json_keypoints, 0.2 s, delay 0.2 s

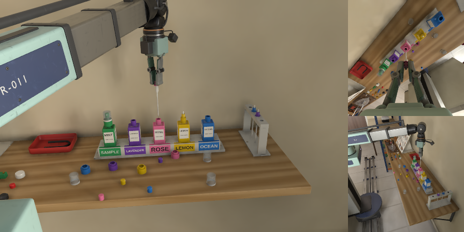R 700 -313 264, 0 0 -100, -64 -77 0, 10. Camera -198 -315 530, 91 -5 -40, -7 -100 -3
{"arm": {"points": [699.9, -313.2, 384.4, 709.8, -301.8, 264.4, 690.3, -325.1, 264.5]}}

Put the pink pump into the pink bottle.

{"arm": {"points": [700.5, -313.2, 324.9, 707.0, -305.8, 204.8, 694.2, -321.2, 204.9]}}
